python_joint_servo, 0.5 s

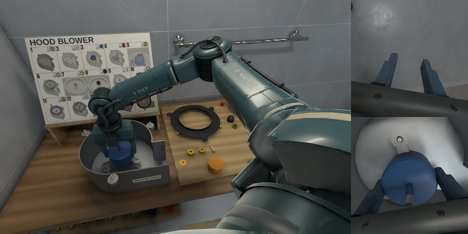R joints 97 29 -113 92 -85 70 -90, 484 -127 867, 0 0 -100, -49 -87 0, 83. L joints -11 30 -89 29 -66 16 -151, -144 375 396, -42 -10 -90, -75 59 29, 41. Torso joints 376. Base. Head -40 40. Camera 96 -54 1314, 59 -49 -64, -64 -77 0
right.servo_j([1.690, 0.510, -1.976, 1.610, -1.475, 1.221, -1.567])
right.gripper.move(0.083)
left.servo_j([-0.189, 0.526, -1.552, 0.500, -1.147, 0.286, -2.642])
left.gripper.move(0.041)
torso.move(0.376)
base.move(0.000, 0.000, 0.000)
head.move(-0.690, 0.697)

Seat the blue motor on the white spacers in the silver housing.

right.servo_j([1.685, 0.509, -1.979, 1.613, -1.487, 1.214, -1.557])
right.gripper.move(0.072)
left.servo_j([-0.192, 0.521, -1.543, 0.491, -1.142, 0.288, -2.655])
